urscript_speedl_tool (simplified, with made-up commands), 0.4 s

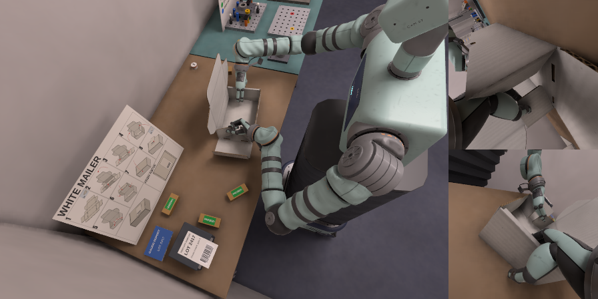R -18 869 701, -2 100 -7, -25 -8 -97, 40, tips 12 13 104, 18 66 105, 4 65 105. L -82 841 503, -94 35 -3, 1 -5 -100, 0, tips 13 -39 103, 13 -48 106, 5 -38 53. Base. Camera 896, -10 89 44, 99 12 0

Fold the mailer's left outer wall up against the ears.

right: speedl(in_tool([-0.012, 0.020, -0.156, 0.17, 0.01, 0.07]), a=5)
right: rq_move(21)
right: set_thumb([0.001, -0.042, 0.000])
right: set_index([0.000, 0.040, 0.000])
right: set_middle([0.000, 0.042, 0.000])
left: speedl(in_tool([0.000, 0.000, 0.000, 0.00, 0.00, 0.00]), a=5)
left: rq_move(255)
left: set_thumb([0.000, 0.000, 0.000])
left: set_index([0.000, 0.000, 0.000])
left: set_middle([0.000, 0.000, 0.000])
set_base([0.000, 0.000, 0.000])
